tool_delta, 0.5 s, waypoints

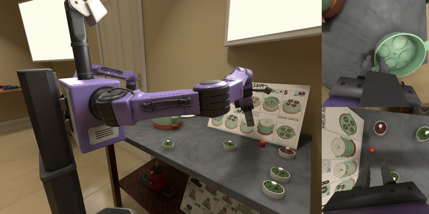R 394 278 663, 26 96 -9, -41 2 -91, 32. L -211 300 1075, 0 100 0, -98 0 -21, 26. Base. Camera 396, -1 28 96, 100 4 0

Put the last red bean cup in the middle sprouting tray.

R623541576504512479500 L500500500 B500500500
